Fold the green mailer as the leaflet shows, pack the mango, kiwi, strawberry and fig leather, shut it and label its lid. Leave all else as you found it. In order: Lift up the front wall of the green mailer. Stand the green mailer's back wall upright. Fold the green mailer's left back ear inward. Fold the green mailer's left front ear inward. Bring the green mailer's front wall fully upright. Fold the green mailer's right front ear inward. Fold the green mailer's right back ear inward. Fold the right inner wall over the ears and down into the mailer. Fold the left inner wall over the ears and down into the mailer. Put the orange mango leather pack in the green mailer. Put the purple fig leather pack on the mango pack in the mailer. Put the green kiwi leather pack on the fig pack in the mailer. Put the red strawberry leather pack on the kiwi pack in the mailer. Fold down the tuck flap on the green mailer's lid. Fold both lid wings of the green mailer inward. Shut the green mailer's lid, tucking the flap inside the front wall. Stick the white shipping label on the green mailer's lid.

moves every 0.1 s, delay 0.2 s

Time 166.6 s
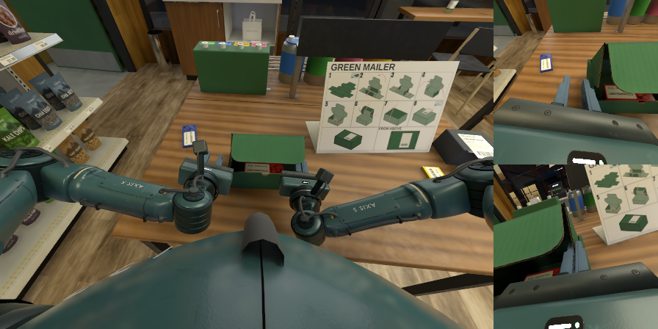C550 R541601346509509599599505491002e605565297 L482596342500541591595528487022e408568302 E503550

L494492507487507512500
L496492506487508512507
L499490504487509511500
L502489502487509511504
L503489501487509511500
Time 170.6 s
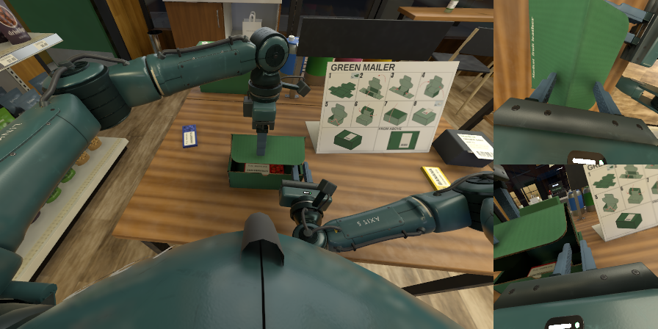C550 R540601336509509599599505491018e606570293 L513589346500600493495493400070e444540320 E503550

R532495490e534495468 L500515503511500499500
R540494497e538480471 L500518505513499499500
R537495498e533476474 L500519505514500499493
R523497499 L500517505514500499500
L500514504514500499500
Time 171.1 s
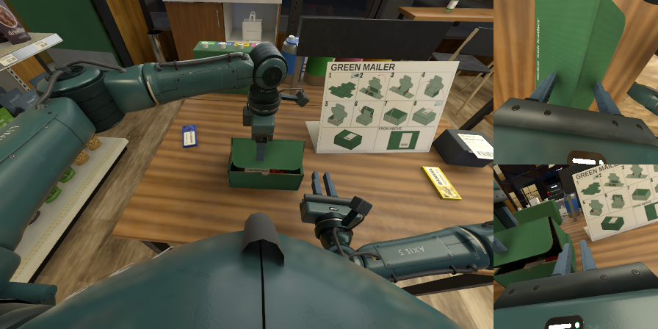C550 R553598327509509599599505490018e619573279 L513594347501600509495509401070e442542320 E503550

L500513503512500499500
L500511502509500500505
L500511500505499500500
L500511499
L499509499500500500500
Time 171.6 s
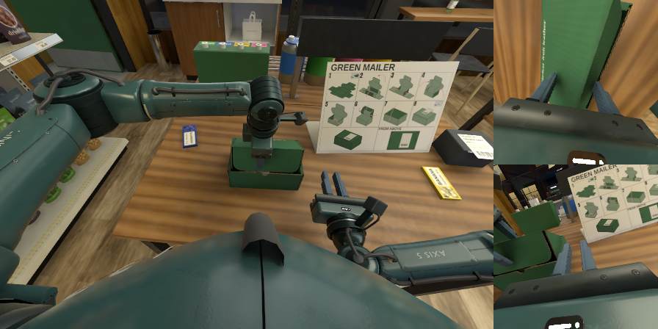C550 R557598327509509599599505491018e624569274 L514600348502596529494529405069e439544320 E503550

L499505499499500500511
L499502496495500500500
L500498493492500500514
L499497490490500501500
L499498490490500501500
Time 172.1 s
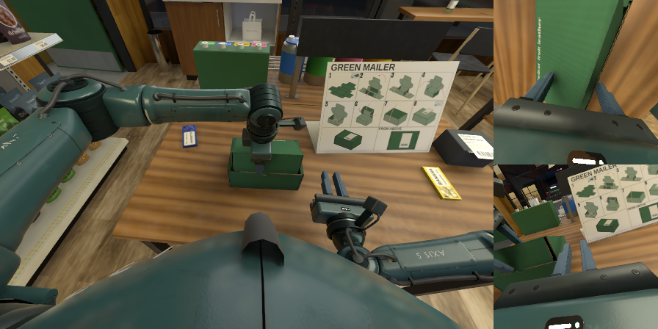C550 R557598327509509599599505490018e624569274 L513603346502596527495527404085e438546319 E503550

L500502491491500501500
L500507492491501501500
L500510494491501500500
L500511495492500500500
L500511497494500501500
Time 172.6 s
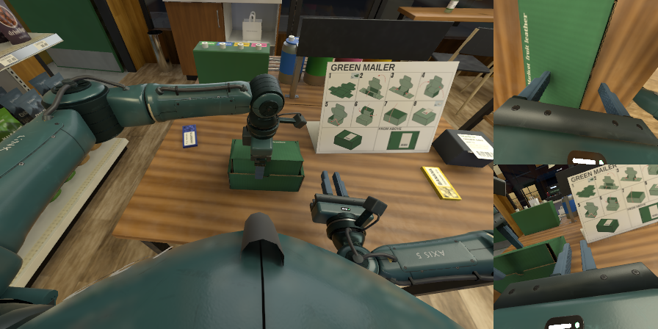C550 R557598327509509599599505490018e623569274 L513604342501599511494511401092e439547319 E503550

L500511498496500501500
L500513499
L500513499
L500509500
hold
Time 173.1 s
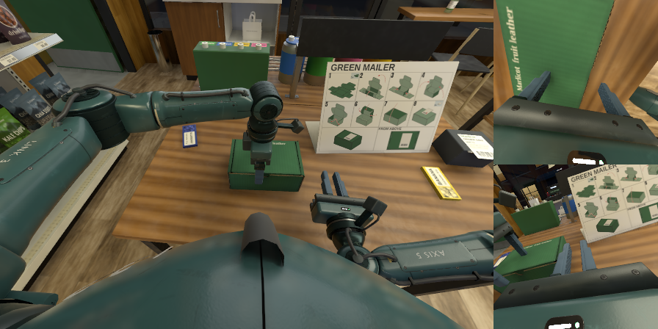C550 R557598327509509599599505490018e624569274 L513609341500600504494504400092e441550319 E503550

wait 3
R501500501
hold
R501500501
hold
hold
E498499
E483492
E456478
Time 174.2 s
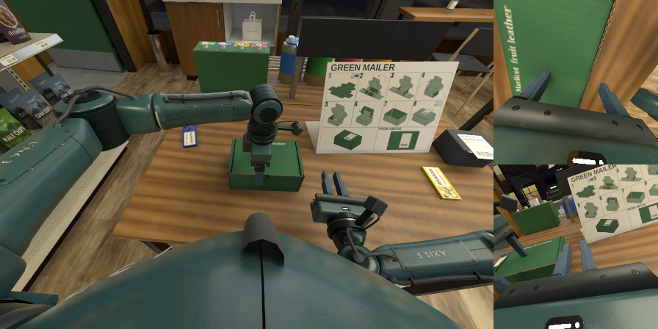C550 R557598327509509599599505490018e624569274 L513610341500600505494505400091e441551319 E503550

E422461
E391445
E369433
E360428
E363430
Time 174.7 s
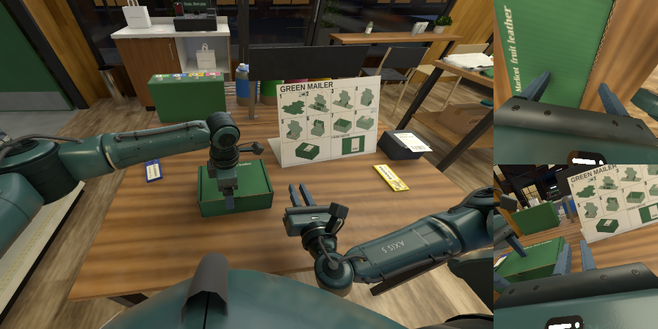C543 R530600336482509598598505518018e609571303 L484612338499600505522505403091e420553297 E488542

E380439
E409454
E445472
hold
hold
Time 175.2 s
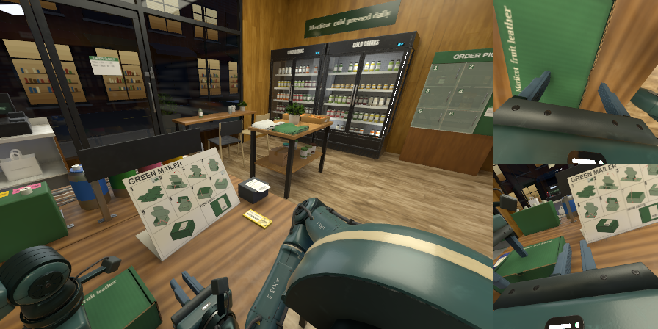C524 R464606329427509568568505573018e547577349 L426618302496600503576505435091e399559231 E451524

hold
hold
hold
hold
R509503521506501495500 L500492500
R519504542513502490500 L499481499499499499495
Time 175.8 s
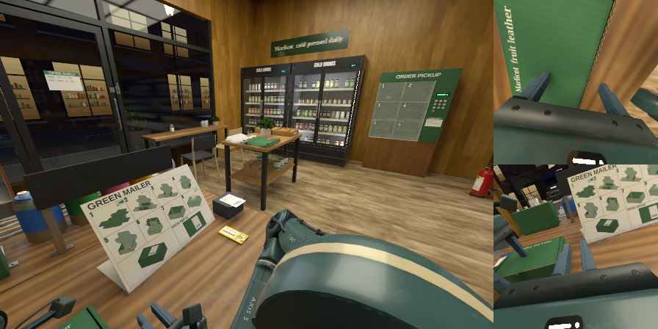C520 R451607322418509557558505582018e530578353 L417619290496600503584505446091e400560216 E443520

R524504550515502488500e543467507 L494481498500492499500
R524504549515502488500e540468503 L488491495499485498492
R523505549515502487500e540473498 L484496494499481498500
R524505549515502487503e537475495 L484496494499481498494e496496492
R524504549515502488500 L485496493499481498500e496496491
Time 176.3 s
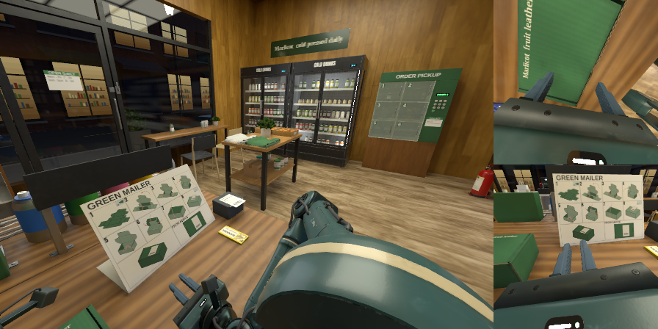C520 R461609344422509562558475577018e547566356 L414613289498600501591502459080e399558215 E443520

R523504549514502487500 L484496493499481498494
R523505548514502487500 L484497494499481499500
R524504548514502487500 L484496494499481499494
R524505548514502487500 L485496494498481499500
R523504549513502486500 L484496493498481499494
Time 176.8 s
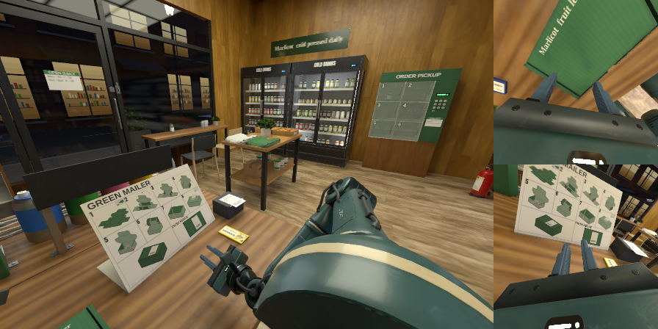C520 R474612371426510567550442564021e564555352 L405611285501600499600499494064e398556211 E443520

R523504549513502486500 L484497494498482499500
R524504549513502486506 L484497494498481499495
R524505548513502486500 L485496494498481499500
R524505548513502486500 L485496493498481499494
R523504548513502486500 L484496493498481499500e498494495
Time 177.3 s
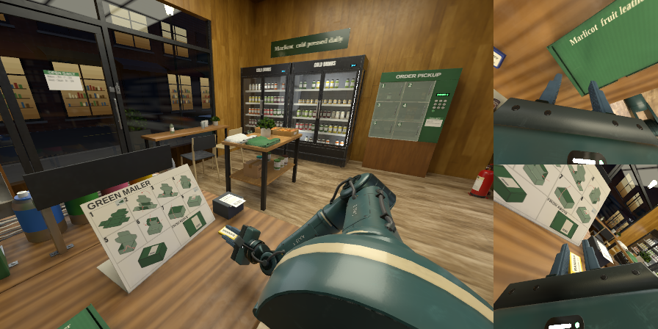C520 R486614397431510571533417544027e571551348 L397609281504600497595497530051e397556208 E443520

R523504548512502485500 L484496494498481499494
R523505548512502485500 L485496494498482499500
R523505548512502485500 L485496494498482500494
R523504548512502485500 L484496494498481500500
R522504544511502486500e482508509 L484496494497481499494
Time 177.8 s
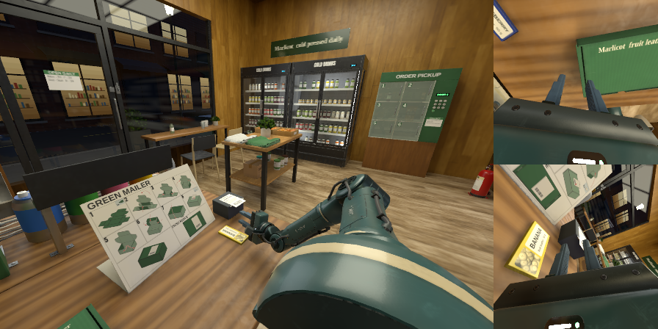C520 R498617424436510576509403521027e569552350 L388606278508600495579497561035e396554206 E443520

R514503527507501491500 L485496494497481499500
R504499510 L486497494497483500500
L491498496498490500500
hold
L500500500
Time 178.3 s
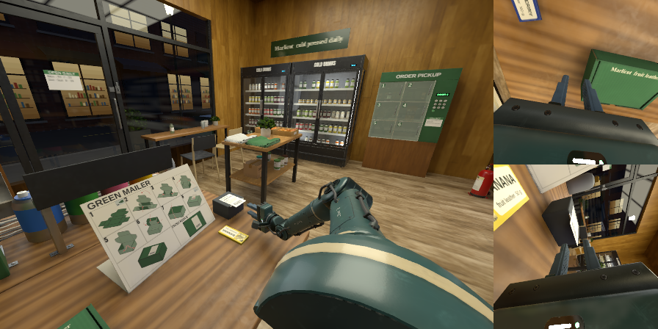C520 R506618439438511578493401508027e563555353 L380604274510599493554500584027e396553206 E443520

hold
hold
hold
R492504512
R484506524
R480507528
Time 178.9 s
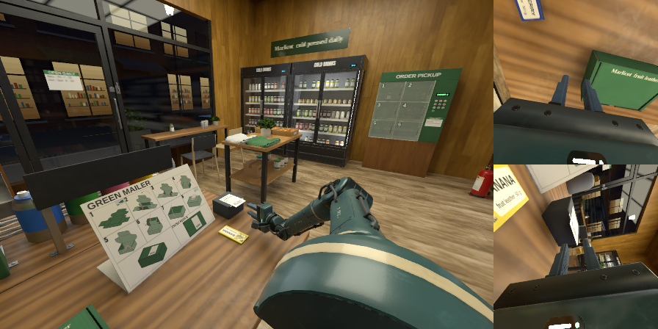C520 R505618439439511578493401508027e563555352 L380604274510599493554500584027e396553206 E443520

R483507525
R489504517500501500500
R493502510500501500497
R495501507
R496501506
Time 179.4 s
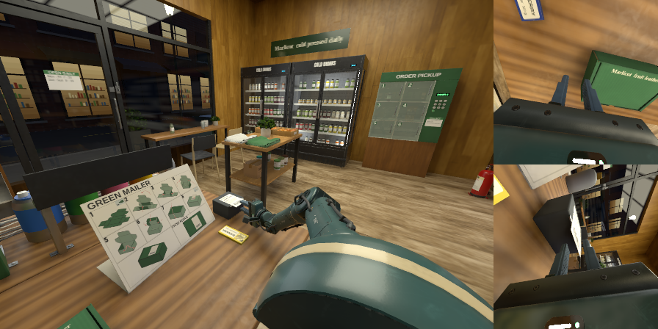C520 R497621451439510578494401508027e548563356 L380604274510599493554500584027e396553206 E443520

R497501504
hold
hold
R500500500500500500495
hold
hold
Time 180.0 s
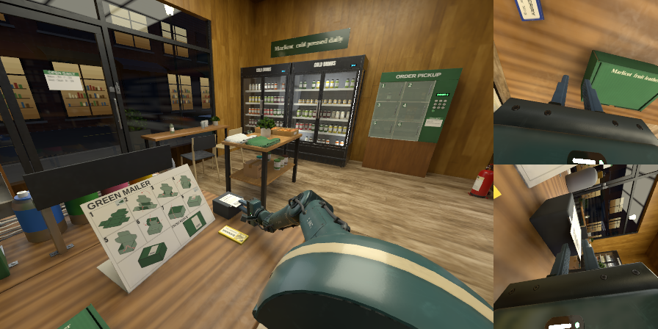C520 R495621453439510578494401508024e544566356 L380604274510599493554500584027e396553206 E443520

R500500499500500500495
hold
R501499500500500500496
hold
R500500500500500500497
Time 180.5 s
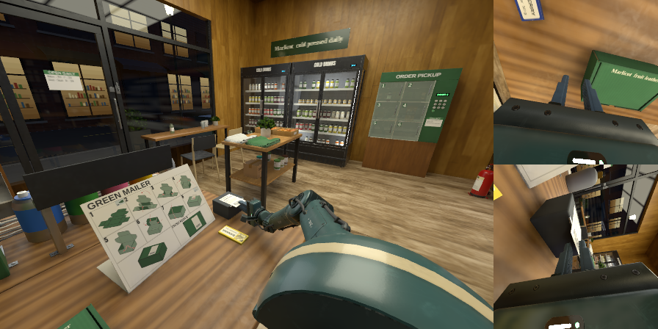C520 R495621453439511578494401508014e544566356 L380604274510599493554500584027e396553206 E443520

hold
R500500500500500500497
hold
hold
hold
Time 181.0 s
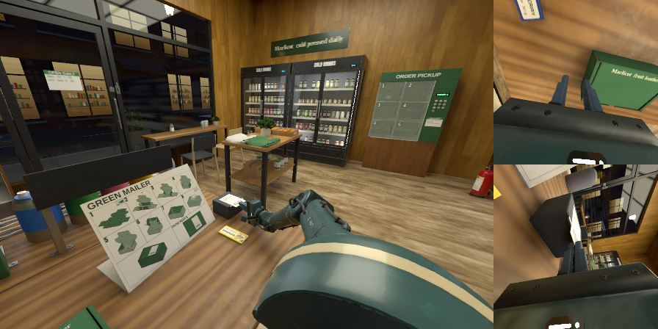C520 R495621453439510578494401508001e545565356 L380604274510599493554500584027e396553206 E443520

hold
R502500499
R504498497
R507495495
R507492494
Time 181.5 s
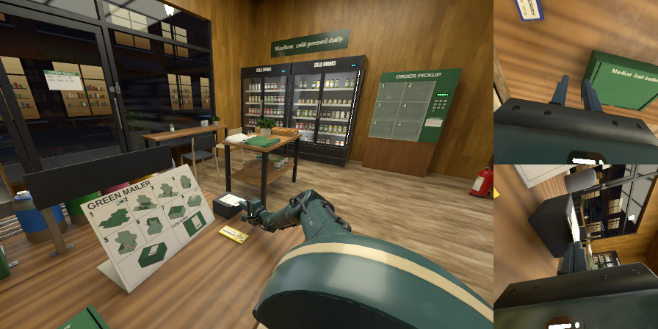C520 R496620453439510578494400507000e545565356 L380604274511599493554500584027e396553206 E443520

R505490494
R504488493
R504487493
R504486493
R504482491
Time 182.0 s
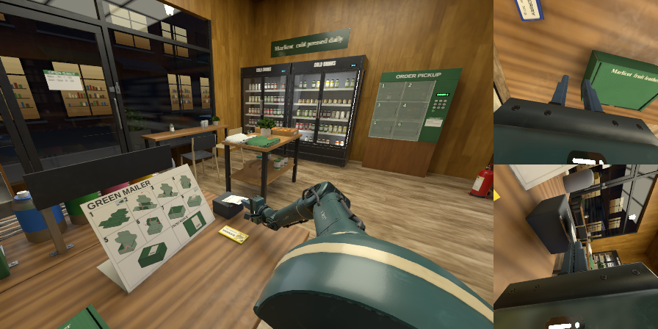C520 R499616450439511579493401508000e553559355 L380604274510599493554500584027e396553206 E443520

R505476490
R505469488
R503467483
R491477471
R478491460499499499500
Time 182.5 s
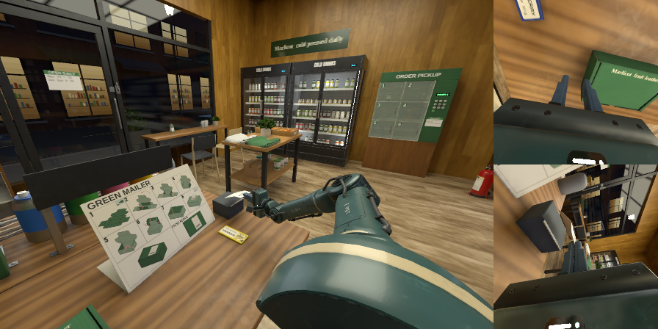C520 R501603444439511579494401508000e565552351 L380604274510599493554500584027e396553206 E443520

R472499454
R472500453499499498500
R472500453
R472500454500499499500
R472500454499498499500
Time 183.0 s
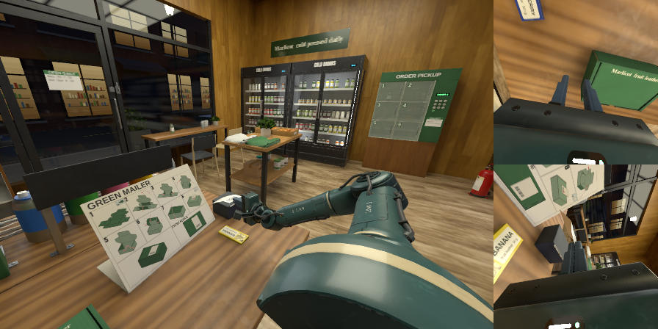C520 R490598422439513578492401510000e575548346 L380604274510599493554500584027e396553206 E443520

R472499453499498498500
R472499453
R472500454500499499500
R472500454499499499500
R472499454499499499500
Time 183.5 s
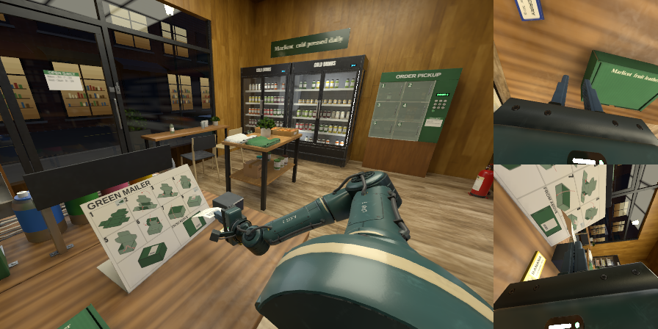C520 R475598396438515577489401511000e573549347 L380604274510599493554500584027e396553206 E443520

R472499454499499499500e471508515
R472500453499499499500e463507516
R472498454499499499500e459508515
R472500454499499498500
R472499453
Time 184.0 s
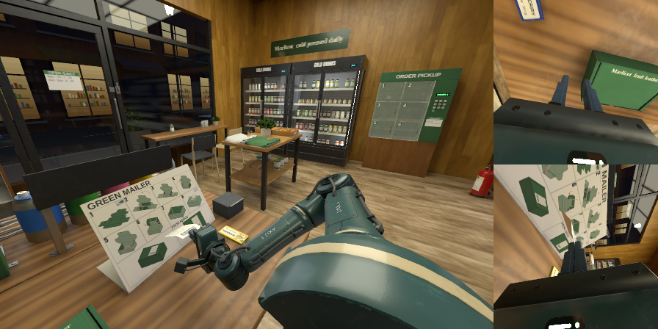C520 R460598370437518575487402513000e559553354 L380604274510599493554500584027e396553206 E443520

R472499453499500499500
R472499453499499499500
R472499454e440516496
R473500454499499499500e439516490
R472499454e440516485
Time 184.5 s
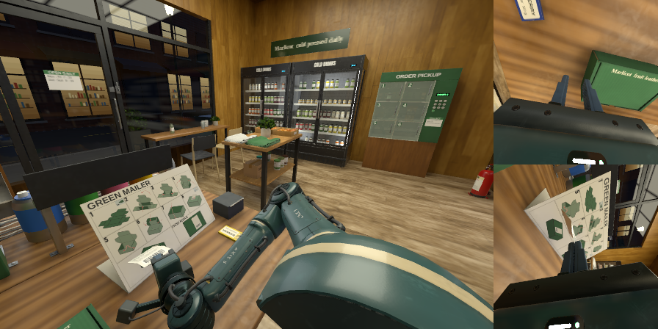C520 R446597345436521574484402514000e531561358 L380604274510599493554500584027e396553206 E443520

R472499453499499499500e442517479
R473499454499499498500
R476500458e462527473
R478499464500499499500e482547469
R480500467e492555465
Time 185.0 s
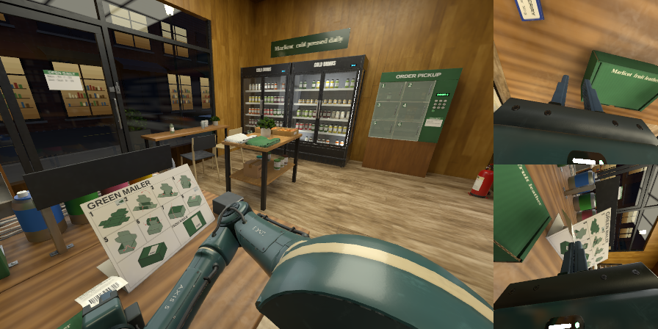C520 R431596320436524573481403515000e500570349 L380604274510599493554500584027e396553206 E443520

R478500463499499500500e489551457
R477499461499499500500e484538455
R486499475e489520472
R496499492500499500500
hold
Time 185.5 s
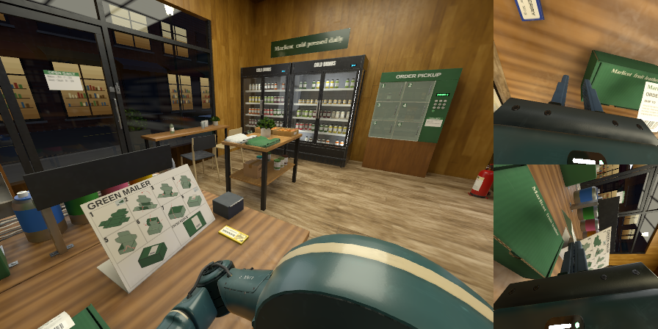C520 R420596300436526572480403517000e491594328 L380604274510599493554500584027e396553206 E443520

hold
E503501
E518506
E546515
E579526
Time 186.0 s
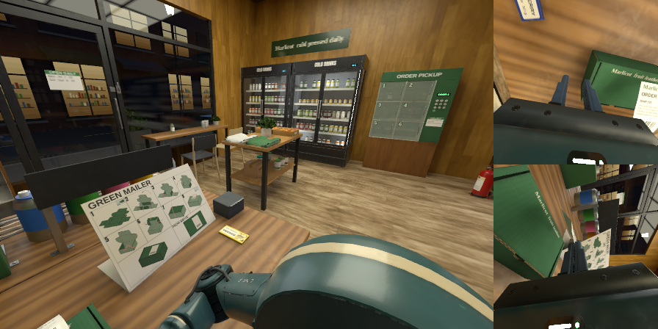C520 R420596300436526572480403516000e490596326 L380604275510599493555500584027e395553207 E443520

E610537
E633544
E644548
E642547
E628542
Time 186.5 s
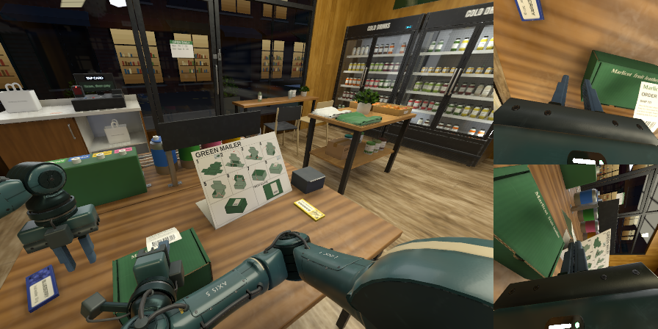C530 R464593333478526594490403524000e538592322 L417601330506599489588500547027e397550263 E472529

E603534
E568522
hold
hold
hold
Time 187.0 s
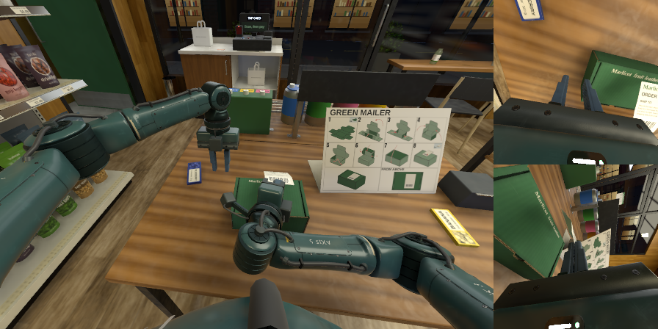C541 R527589341534526591505403525000e583589290 L487598364499599488600500491027e433546319 E506540

hold
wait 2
R500502500
R499510501e499509492
R499519501e498517485 L503500500
R499521499e498519482 L518501498
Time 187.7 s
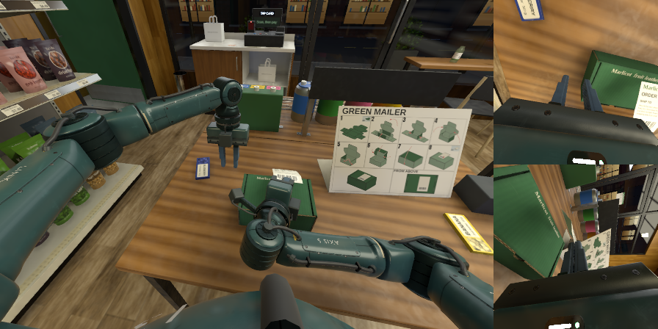C541 R531589340536526590506403525000e584589288 L490597365499599488599500488027e436546321 E507541

R500518497e498517482 L535501495
R500514496e498514485 L544501494
R500512496e499512487 L544501495
R499512495e499510488 L543502495500499500500
R499513495e499509488 L543502494
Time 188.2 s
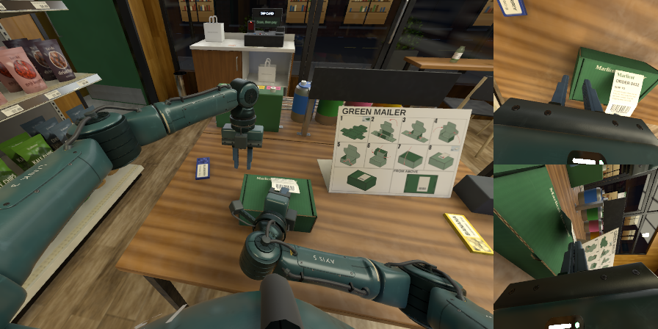C541 R530598340536526589506403525000e583598280 L500598364499599488599500488027e446546322 E507541

R500512496e499509488 L542503494
R500511497e499508489 L538505495
R500509497e499507490 L531509497
R500507498e498506491 L524515497
Re499504495 L515521498
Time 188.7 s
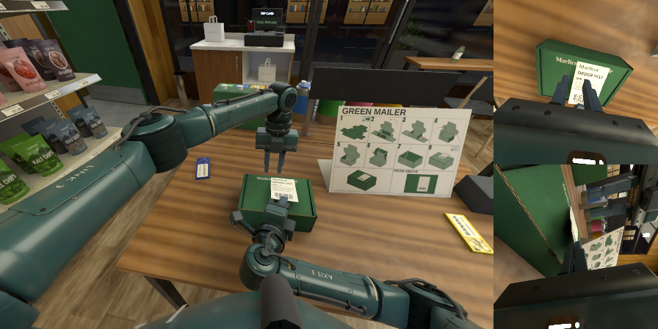C541 R530605337536526590506403525000e583603273 L525599361498599487599500489027e468546320 E507541

L508525499
L503519500
L502511500
L500507501
L500507500
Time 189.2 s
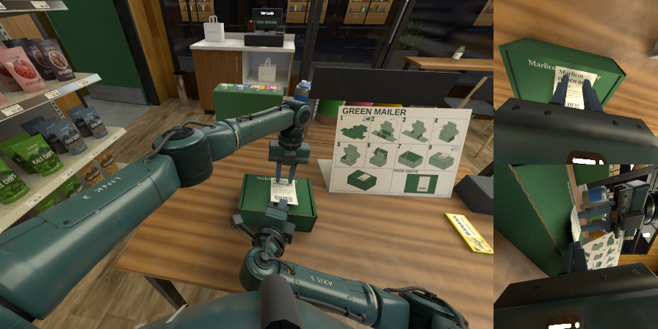C541 R530607337536526590506403525000e582604271 L533609360498599488599500488027e478550316 E507541

hold
R500501500500500500500
hold
L500506501
hold
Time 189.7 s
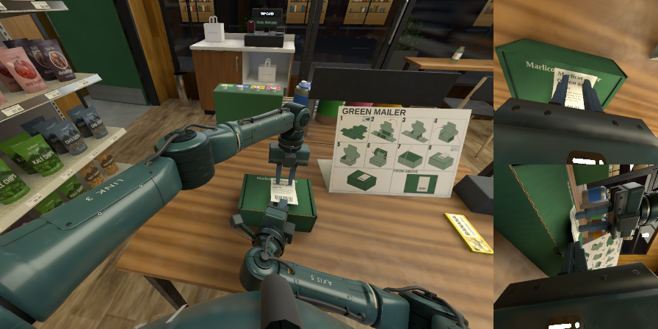C541 R530607337537525590505403525000e582604271 L533611360498599488599500488027e479551316 E507541

hold
R500499500500500501510e499502497
R500498500500500501513e497504494
R499498500e497505493
R499498498e496506491
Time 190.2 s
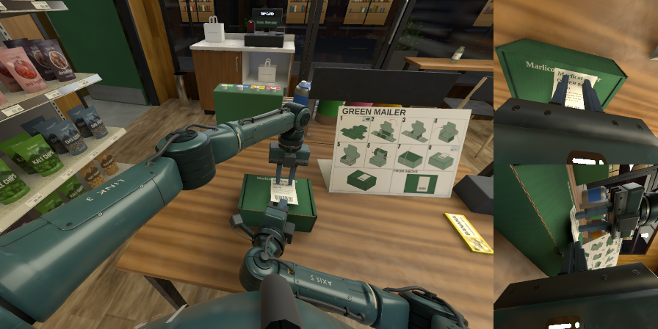C541 R530607337537525590505403525004e582605271 L533611360498599488599501488027e480551316 E507541

R498499487e494511482
R497499477e492516472
R497501473e492516469
R497503475e493513470
R498514484e494511469
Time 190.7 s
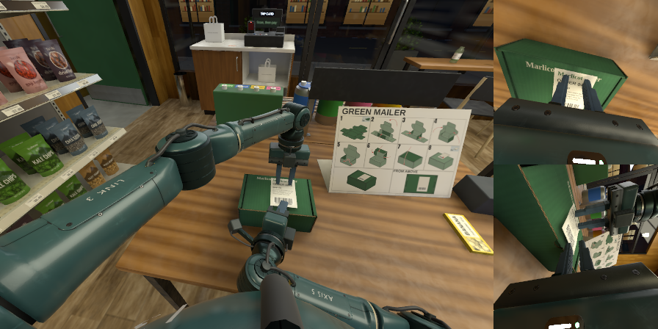C541 R529606332536525590506403525013e579610263 L533611361498599488599500488027e480551316 E507541

R499524494e497508475
R501523504e500504488
R502515509
R501507507 L500505499
L499505497
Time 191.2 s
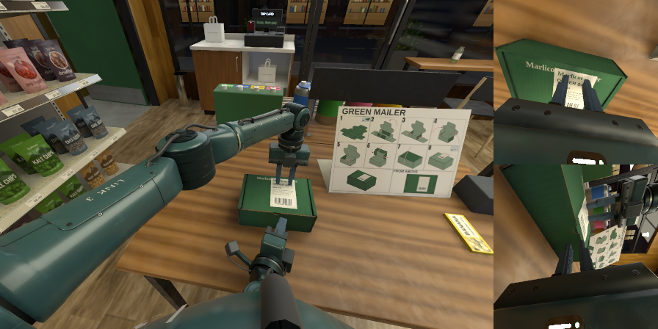C541 R528612324537525590506403525013e577615250 L533611361498599488599500488027e480551316 E507541

L498505490
R500500500 L497505481
L496505476
L496505475
L497505474e479504504
